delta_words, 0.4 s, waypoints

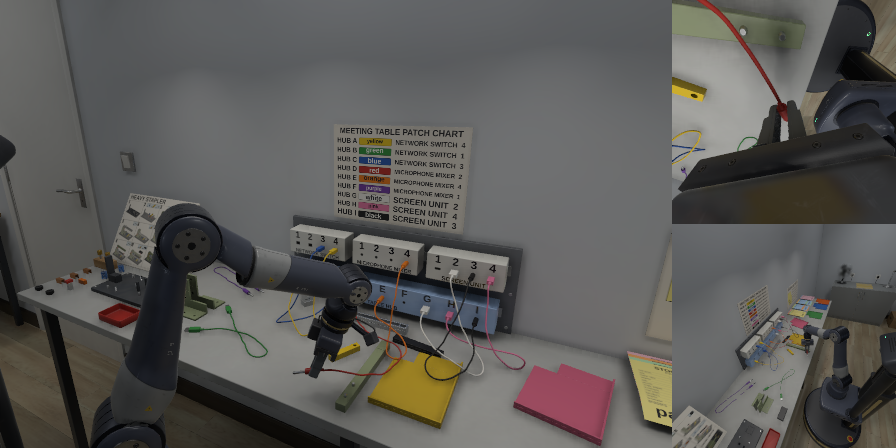R -49 568 747, -35 93 3, -8 0 -100, 12. Base. Camera 640, 0 29 96, 100 1 0

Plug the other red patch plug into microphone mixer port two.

R left 4 up 65 away 57 tipaway 1 cw 19 tipleft 2 close 12 B500500500
